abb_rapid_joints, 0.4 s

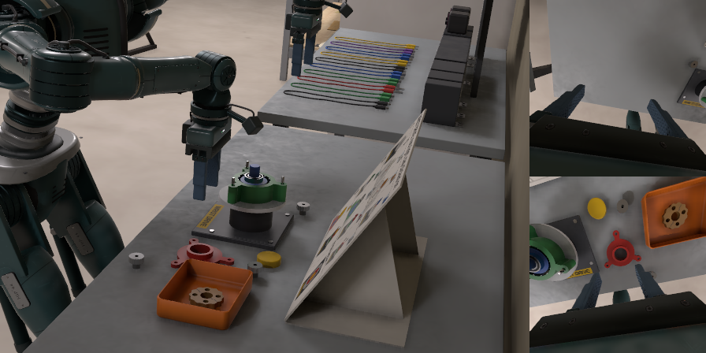R joints 95 50 -99 116 -89 84 -115, 403 -187 957, -1 0 -100, 1 -100 0, 60. L joints 112 66 -102 101 -80 97 -145, 440 351 1062, 0 0 -100, 0 -100 0, 110. Torso joints 404. Base. Camera 841 -1533 1540, -22 90 -37, 96 27 8
T_ROB_R: MoveAbsJ [95.2,49.5,-98.8,116.1,-88.8,84.3,-114.5], vmax, fine, tool0;
T_ROB_R: g_MoveTo 59.7;
T_ROB_L: MoveAbsJ [112.3,66.1,-101.6,101.0,-79.5,96.9,-145.3], vmax, fine, tool0;
T_ROB_L: g_MoveTo 110.0;
Set_torso [404.1];
Set_base [0.0,0.0,0.0];

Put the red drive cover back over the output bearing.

T_ROB_R: MoveAbsJ [86.4,49.6,-103.2,114.3,-98.5,76.9,-114.8], vmax, fine, tool0;
T_ROB_L: MoveAbsJ [112.3,66.1,-101.6,101.1,-79.6,96.9,-145.3], vmax, fine, tool0;
Set_base [-0.2,0.1,0.0];
